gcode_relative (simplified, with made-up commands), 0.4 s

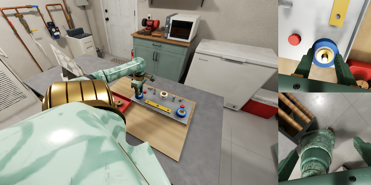R 374 -172 163, 0 0 -100, 0 -100 0, 110. L 329 572 65, 0 -1 -100, -84 -55 0, 41. Base. Head 64 42. Camera 85 75 575, 32 66 -68, 90 -44 0

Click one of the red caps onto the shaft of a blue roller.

T2 G91 G1 X29.9 Y16.3 Z25.2 A0.0 B0.1 C0.0 S37.8
